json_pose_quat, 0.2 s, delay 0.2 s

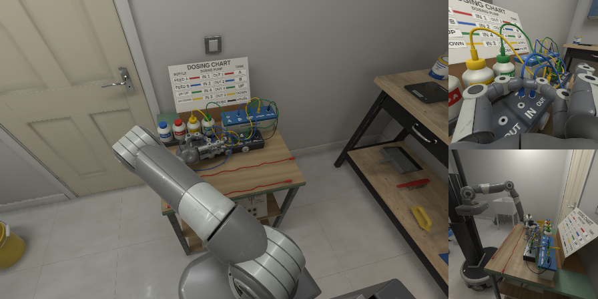R 698 -133 883, 46 -89 2, -89 -46 0, 0, tips 0 -13 158, 30 108 171, 0 7 160, -30 106 172. Base. Head -28 50. Camera 8 121 1665, 57 -30 -77, -46 -89 0
{"arm": {"position": [0.698, -0.133, 0.883], "rotation": [0.371, 0.598, -0.360, 0.612], "gripper": 0.000, "thumb": [0.000, -0.013, 0.158], "index": [0.030, 0.108, 0.171], "middle": [0.000, 0.007, 0.160], "ring": [-0.030, 0.106, 0.172]}, "base": [0.000, 0.000, 0.000], "head": [-0.480, 0.878]}

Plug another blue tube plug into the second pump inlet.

{"arm": {"position": [0.697, -0.133, 0.881], "rotation": [0.368, 0.599, -0.363, 0.611], "thumb": [0.000, 0.002, 0.148], "index": [0.030, 0.108, 0.170], "middle": [0.000, -0.016, 0.142], "ring": [-0.030, 0.108, 0.170]}}
